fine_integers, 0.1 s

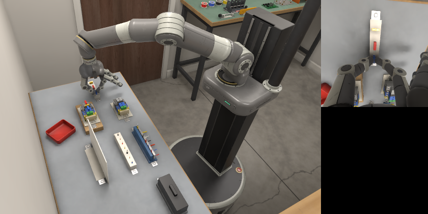R 565 -411 944, -6 1 -100, -98 18 7, 2, tips 0 -15 176, 30 122 159, 0 11 178, -30 123 159. Camera 983 539 1831, -49 -53 -70, -79 61 9
56539,-41136,94414,19859,-23808,-799,236,0,-1486,17582,3034,12204,15895,0,1080,17792,-3034,12271,15861

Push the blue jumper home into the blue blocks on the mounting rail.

56547,-41143,94852,19860,-23807,-798,0,0,-381,17076,3034,11411,16492,0,-497,17046,-3034,11532,16455
